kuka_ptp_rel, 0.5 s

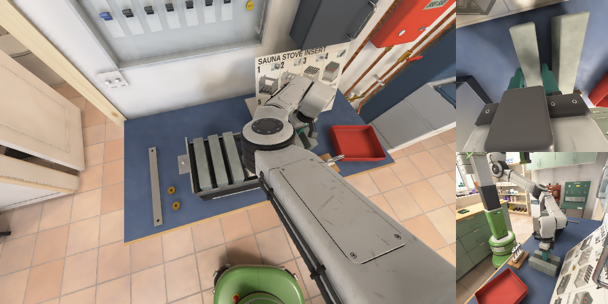R joints -28 63 93 61 -67 -74 -53, 871 -86 53, 0 0 -100, 29 -96 0, 39. Torso joints 532. Camera 502 197 650, 41 1 -91, 3 -100 0

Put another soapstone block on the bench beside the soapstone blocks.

PTP_REL {A1 -5.23, A2 6.76, A3 -0.94, A4 12.50, A5 -3.77, A6 -7.52, A7 -4.58}
